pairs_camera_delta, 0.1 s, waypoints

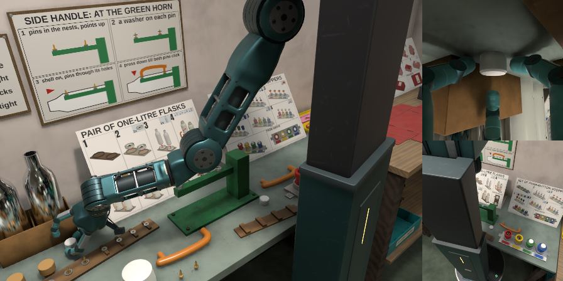R -398 275 904, -67 67 32, -36 8 -93, 47, tips 0 -32 153, 28 16 153, -27 16 152. Base. Camera 1391, -5 -90 -44

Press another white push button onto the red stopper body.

position x=+1 y=+0 z=+0 rotation rx=+0.2 ry=-0.2 rz=-0.7 grip=-4 thumb thumb_x=+0 thumb_y=+3 thumb_z=+1 index index_x=-3 index_y=-2 index_z=+0 middle middle_x=+0 middle_y=+0 middle_z=+0 | base forward=+1 left=+0 turn_left=+0.0
